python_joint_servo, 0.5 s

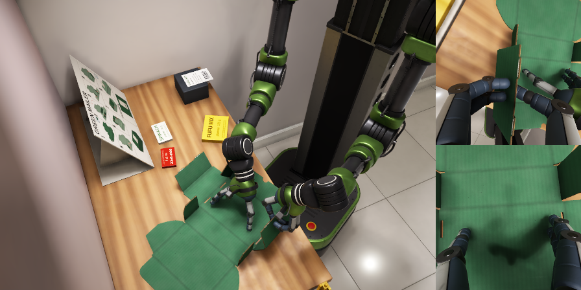R joints -20 7 88 32 -62 93, 580 -13 19, 44 -3 -90, 0 -100 4, 126, tips 0 -74 146, 12 74 147, -12 74 147. L joints 2 8 103 50 -93 92, 563 135 117, 28 -15 -95, -2 -99 15, 3, tips 0 12 131, 12 -7 129, -12 -10 128. Torso joints 658. Base. Camera 1060 363 1158, -46 -41 -79, -66 75 -1
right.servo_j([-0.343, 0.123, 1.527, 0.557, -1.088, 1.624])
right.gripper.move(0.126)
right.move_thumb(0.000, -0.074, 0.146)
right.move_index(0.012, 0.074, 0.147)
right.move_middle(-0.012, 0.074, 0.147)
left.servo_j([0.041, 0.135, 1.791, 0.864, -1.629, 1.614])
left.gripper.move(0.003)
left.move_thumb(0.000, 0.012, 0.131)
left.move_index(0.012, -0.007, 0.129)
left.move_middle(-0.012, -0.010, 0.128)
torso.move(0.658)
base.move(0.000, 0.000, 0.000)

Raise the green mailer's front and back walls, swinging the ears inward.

right.servo_j([-0.347, 0.126, 1.499, 0.540, -1.087, 1.619])
right.gripper.move(0.116)
right.move_thumb(0.000, -0.063, 0.150)
right.move_index(0.012, 0.074, 0.146)
right.move_middle(-0.012, 0.062, 0.151)
left.servo_j([0.247, 0.138, 1.639, 1.061, -1.653, 1.399])
left.gripper.move(0.002)
left.move_thumb(0.000, 0.013, 0.131)
left.move_index(0.012, -0.008, 0.130)
left.move_middle(-0.012, -0.010, 0.129)
